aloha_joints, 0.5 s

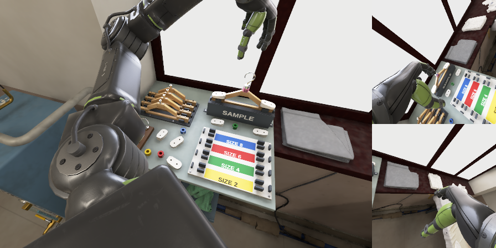R joints 94 27 -65 87 -119 96 -128, 579 -114 399, 0 0 -100, 100 0 0, 96, tips 15 -12 123, 21 106 124, 4 106 125, -13 107 122, -28 104 102. L joints 103 63 -64 104 79 -98 40, 476 320 447, 0 0 -100, -100 -5 0, 76, tips 15 -1 124, 23 -90 125, 6 -94 125, -10 -40 66, -21 -39 60. Torso joints 469. Base. Head 54 48. Camera 71 64 640, 39 54 -74, 81 -59 0
[1.793, 1.104, -1.115, 1.822, 1.385, -1.705, 0.704, 0.80, 0.015, -0.001, 0.124, 0.023, -0.090, 0.125, 0.006, -0.094, 0.125, -0.010, -0.040, 0.066, -0.021, -0.039, 0.060, 1.644, 0.475, -1.128, 1.521, -2.086, 1.683, -2.239, 1.00, 0.015, -0.012, 0.123, 0.021, 0.106, 0.124, 0.004, 0.106, 0.125, -0.013, 0.107, 0.122, -0.028, 0.104, 0.102, 0.469, 0.000, 0.000, 0.000, 0.944, 0.833]

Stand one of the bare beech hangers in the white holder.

[1.584, 1.503, -1.132, 1.962, 1.341, -1.483, 0.668, 0.46, 0.015, -0.015, 0.124, 0.023, -0.074, 0.125, 0.006, -0.077, 0.125, -0.010, -0.040, 0.066, -0.021, -0.039, 0.060, 1.642, 0.475, -1.128, 1.519, -2.086, 1.681, -2.241, 1.00, 0.015, -0.012, 0.123, 0.021, 0.106, 0.124, 0.004, 0.106, 0.125, -0.013, 0.107, 0.122, -0.028, 0.104, 0.102, 0.469, 0.000, 0.000, 0.000, 0.943, 0.833]
